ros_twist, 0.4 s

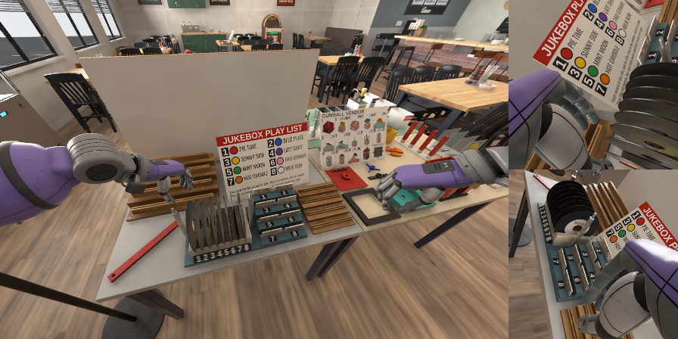R 416 -298 303, 0 1 -100, 34 94 1, 14, tips 16 32 125, 21 61 126, 4 61 126, -13 62 122. L 437 258 255, 0 0 -100, -92 39 0, 46, tips 15 -17 125, 21 -77 126, 4 -77 125, -13 -77 122. Base. Head 6 42. Camera 142 9 640, 73 8 -67, 11 -99 0

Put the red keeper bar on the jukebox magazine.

right_twist: {linear: {x: 0.000, y: 0.000, z: 0.000}, angular: {x: 0.00, y: 0.00, z: 0.00}}
right_gripper: {position: 0.014}
right_thumb: {thumb_x: 0.000, thumb_y: 0.000, thumb_z: 0.000}
right_index: {index_x: 0.000, index_y: 0.000, index_z: 0.000}
right_middle: {middle_x: 0.000, middle_y: 0.000, middle_z: 0.000}
right_ring: {ring_x: 0.000, ring_y: 0.000, ring_z: 0.000}
left_twist: {linear: {x: -0.057, y: 0.175, z: -0.013}, angular: {x: -0.03, y: 0.00, z: 1.38}}
left_gripper: {position: 0.046}
left_thumb: {thumb_x: 0.000, thumb_y: 0.000, thumb_z: 0.000}
left_index: {index_x: 0.000, index_y: 0.000, index_z: 0.000}
left_middle: {middle_x: 0.000, middle_y: 0.000, middle_z: 0.000}
left_ring: {ring_x: 0.000, ring_y: 0.000, ring_z: 0.000}
cmd_vel: {linear: {x: 0.000, y: 0.000}, angular: {z: 0.000}}
head: {pan: 0.00, tilt: 0.00}
